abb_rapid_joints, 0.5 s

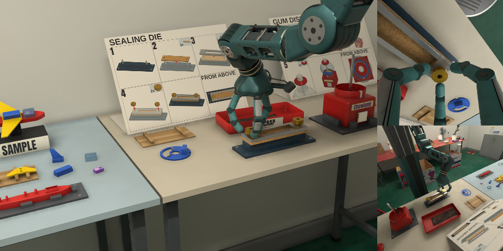R joints 13 21 64 -36 -85 -88, 465 -145 66, 1 8 -100, 21 97 8, 41, tips 0 -29 152, 25 14 153, -24 14 152. Torso joints 835. Base. Camera -125 799 517, 60 -71 -37, -77 -64 -4
MoveAbsJ [13.2,20.5,63.9,-35.8,-85.4,-87.9], vmax, fine, tool0;
g_MoveTo 40.6;
Set_thumb [0.0,-28.5,152.2];
Set_index [25.1,14.5,152.8];
Set_middle [-24.5,14.1,152.4];
Set_torso [834.7];
Set_base [0.0,0.0,0.0];

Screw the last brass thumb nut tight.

MoveAbsJ [17.2,11.6,77.0,-18.8,-57.4,-146.5], vmax, fine, tool0;
g_MoveTo 40.4;
Set_thumb [0.0,-28.7,152.3];
Set_index [25.0,14.4,152.8];
Set_middle [-24.7,14.4,152.5];
